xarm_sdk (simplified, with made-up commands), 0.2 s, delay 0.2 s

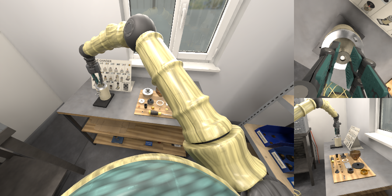R 883 185 201, 0 0 -100, -5 -100 0, 23. Camera 129 -21 665, 69 -18 -70, -26 -97 0
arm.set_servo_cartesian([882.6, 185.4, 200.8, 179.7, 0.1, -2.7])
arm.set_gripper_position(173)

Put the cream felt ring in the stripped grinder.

arm.set_servo_cartesian([882.4, 185.6, 189.6, 179.7, 0.1, 4.3])
arm.set_gripper_position(143)
